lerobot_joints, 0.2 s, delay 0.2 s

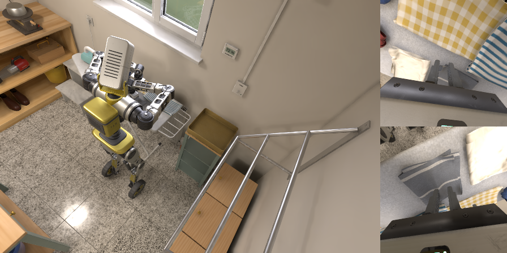R joints 86 -7 -102 102 -111 76 -59, 305 138 948, 21 15 -97, 12 98 17, 21. L joints 79 44 -90 108 -103 93 76, 412 193 952, -2 14 -99, 19 -97 -14, 21. Torso joints 476. Base. Camera -485 -696 2195, 56 21 -80, 56 -81 18
{"right_j1.pos": 85.7, "right_j2.pos": -7.3, "right_j3.pos": -102.0, "right_j4.pos": 102.0, "right_j5.pos": -111.4, "right_j6.pos": 76.4, "right_j7.pos": -58.8, "right_grip.pos": 19, "left_j1.pos": 78.9, "left_j2.pos": 43.7, "left_j3.pos": -89.8, "left_j4.pos": 107.8, "left_j5.pos": -102.6, "left_j6.pos": 93.2, "left_j7.pos": 75.6, "left_grip.pos": 19, "t1.pos": 475.9, "forward.pos": 0.0, "left.pos": 0.0, "turn_left.pos": 0.0}

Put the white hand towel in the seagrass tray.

{"right_j1.pos": 87.4, "right_j2.pos": 4.1, "right_j3.pos": -99.9, "right_j4.pos": 108.9, "right_j5.pos": -107.0, "right_j6.pos": 81.0, "right_j7.pos": -48.6, "right_grip.pos": 27, "left_j1.pos": 79.5, "left_j2.pos": 38.1, "left_j3.pos": -86.4, "left_j4.pos": 96.7, "left_j5.pos": -98.0, "left_j6.pos": 94.7, "left_j7.pos": 86.0, "left_grip.pos": 26, "t1.pos": 475.9, "forward.pos": 0.0, "left.pos": 0.0, "turn_left.pos": 0.0}
